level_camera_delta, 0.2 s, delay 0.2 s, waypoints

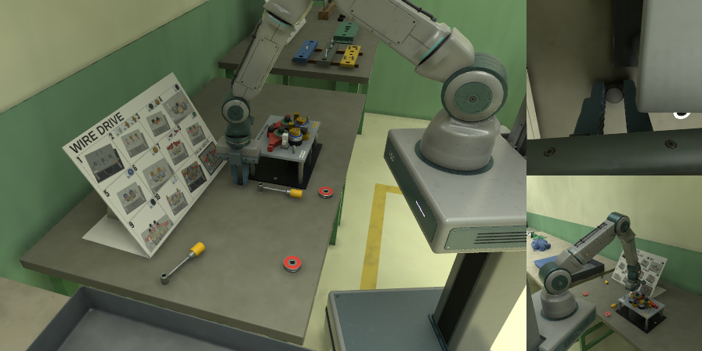R -71 661 905, 0 100 0, 98 0 -21, 17. Base. Camera 677, -1 58 81, 100 1 0

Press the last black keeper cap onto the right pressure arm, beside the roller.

R500420510500531499483 B500500500
